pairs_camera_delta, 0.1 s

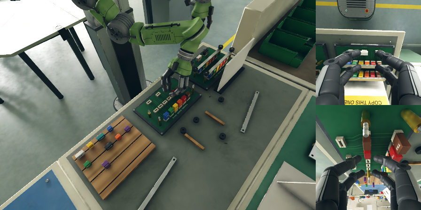R 57 -61 728, -30 81 50, 72 54 -45, 24, tips 19 -21 146, 18 19 146, -18 15 145, -18 -16 145. L 197 -343 804, 7 57 82, 69 -62 37, 32, tips 18 24 147, 18 -24 147, -18 -24 147, -18 24 147. Base. Camera 1492, -7 -57 -82

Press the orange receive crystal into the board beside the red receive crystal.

R: position x=-20 y=-4 z=-33 rotation rx=+0.0 ry=+0.0 rz=+0.1 grip=+2 thumb thumb_x=+0 thumb_y=+0 thumb_z=+1 index index_x=+0 index_y=+1 index_z=+0 middle middle_x=+0 middle_y=+4 middle_z=+0 ring ring_x=+0 ring_y=-4 ring_z=+1 | L: position x=+0 y=+0 z=+0 rotation rx=+0.0 ry=+0.1 rz=+0.0 grip=-1 thumb thumb_x=+0 thumb_y=+1 thumb_z=+0 index index_x=+0 index_y=+0 index_z=-1 middle middle_x=+0 middle_y=+0 middle_z=-1 ring ring_x=+0 ring_y=+0 ring_z=-1 | base forward=+0 left=+0 turn_left=+0.0
